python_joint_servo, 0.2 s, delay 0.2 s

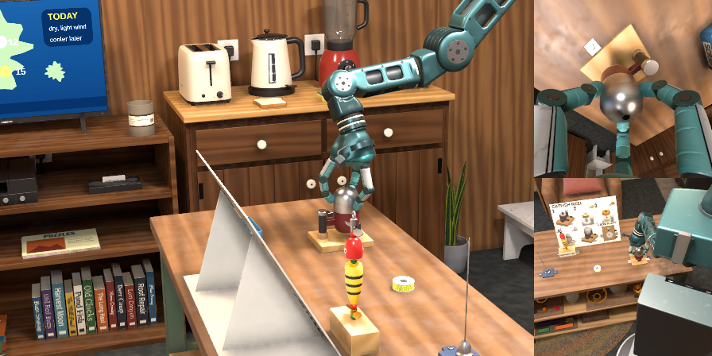R joints -32 35 48 27 -94 68, 471 272 104, 16 -11 -98, 79 -59 19, 51, tips 0 -36 152, 28 16 152, -28 16 152. Torso joints 835. Base. Camera 116 2051 697, 28 -92 -29, -96 -28 -3
arm.servo_j([-0.559, 0.615, 0.837, 0.470, -1.633, 1.180])
arm.gripper.move(0.051)
arm.move_thumb(0.000, -0.036, 0.152)
arm.move_index(0.028, 0.016, 0.152)
arm.move_middle(-0.028, 0.016, 0.152)
torso.move(0.835)
base.move(0.000, 0.000, 0.000)

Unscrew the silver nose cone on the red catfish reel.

arm.servo_j([-0.596, 0.693, 0.691, 0.147, -1.865, 0.308])
arm.gripper.move(0.036)
arm.move_thumb(0.000, -0.021, 0.147)
arm.move_index(0.010, 0.006, 0.145)
arm.move_middle(-0.010, 0.005, 0.144)
